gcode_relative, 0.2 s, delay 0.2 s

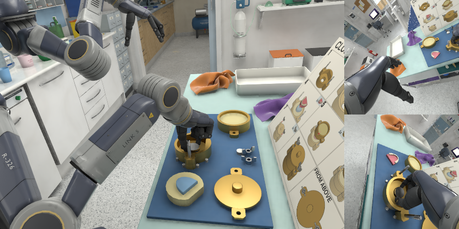R 510 -151 32, -1 1 -100, 81 58 0, 18, tips 15 24 124, 15 70 125, 6 45 64, -10 42 58, -22 41 52. L 459 181 262, 0 0 -100, -98 17 0, 96, tips 15 12 123, 21 -106 124, 4 -106 125, -13 -107 122, -28 -104 102. Base. Camera 365 -688 433, 16 87 -47, 97 -24 -11

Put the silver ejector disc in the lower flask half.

T1 G91 G1 X0.0 Y0.0 Z0.0 A0.0 B0.0 C0.0 S22.0
T1 M100 (thumb) 0.0 -1.7 0.6
